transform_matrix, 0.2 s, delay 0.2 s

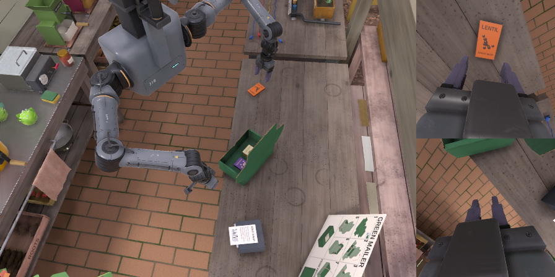R 519 -157 132, -2 26 -97, 100 8 0, 26. L 244 503 92, -2 -17 -99, -100 8 0, 68. Base. Camera 995 -475 1408, -43 31 -85, 69 72 -9
right matrix: -0.077 0.997 -0.020 0.519 0.963 0.079 0.257 -0.157 0.257 0.000 -0.966 0.132; gripper: 0.026
left matrix: -0.083 -0.996 -0.015 0.244 -0.982 0.084 -0.170 0.503 0.171 0.001 -0.985 0.092; gripper: 0.068
base: 0.000 0.000 0.000

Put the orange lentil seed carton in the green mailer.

left matrix: -0.081 -0.997 -0.015 0.243 -0.982 0.082 -0.171 0.492 0.172 0.000 -0.985 0.079; gripper: 0.071
